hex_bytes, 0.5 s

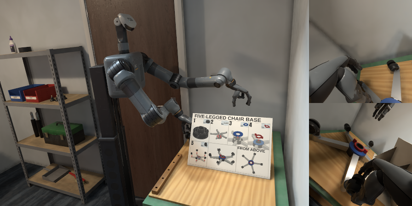R 173 620 1361, 0 100 0, 93 0 -36, 58, tips 17 10 124, 27 85 125, 6 85 125, -13 42 58. L 507 450 1343, -1 100 -1, -100 -1 -7, 72, tips 16 -2 124, 28 -91 125, 6 -91 124, -13 -40 66. Base. Camera 1545, -3 28 96, 99 10 0

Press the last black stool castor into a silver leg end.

8097FF5208008008004027FF7EC8028018208008008208008047F084D800800800800800800408800800800800800800800800800800800800800800800
